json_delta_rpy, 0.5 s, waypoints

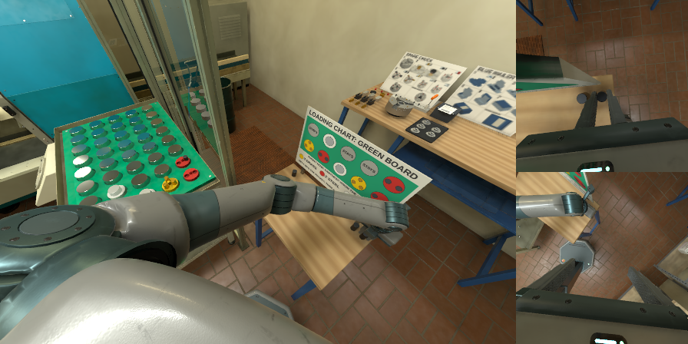R 333 -361 484, 0 0 -100, 0 -100 0, 128. L 561 -252 34, 23 -12 -96, -47 -88 0, 23. Base. Head 25 50. Camera 125 28 763, 58 27 -77, 42 -91 0

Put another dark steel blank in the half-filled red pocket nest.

{"right": {"position": {"x": 0.0, "y": -0.1, "z": -0.1}}, "left": {"position": {"x": -2.5, "y": 0.7, "z": 30.5}, "rotation": {"roll": 0.0, "pitch": 0.1, "yaw": 0.0}, "grip": 0.00}, "base": {"forward": -0.2, "left": -0.1, "turn_left": 0.0}}
